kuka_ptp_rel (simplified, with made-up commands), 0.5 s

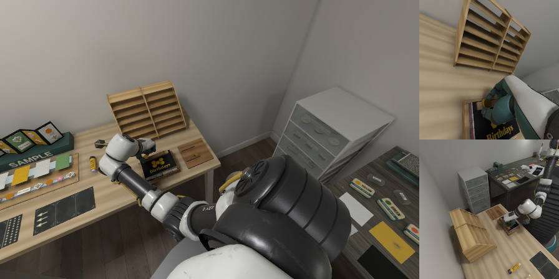R joints 25 -5 76 -36 -83 63, 538 -284 78, 1 2 -100, 46 -89 -1, 8, tips 14 30 124, 15 63 125, 7 44 64, -10 41 57, -22 41 52. Torso joints 459. Base. Head -55 48. Camera 37 -67 710, 39 -55 -74, -82 -58 0

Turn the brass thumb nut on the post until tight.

PTP_REL {A1 19.17, A2 0.26, A3 -32.67, A4 4.00, A5 -19.03, A6 50.14}
GRIP(0.0)
SET_middle({middle_x 0.1, middle_y 1.0, middle_z -0.6})
SET_ring({ring_x -0.8, ring_y 1.6, ring_z -1.8})
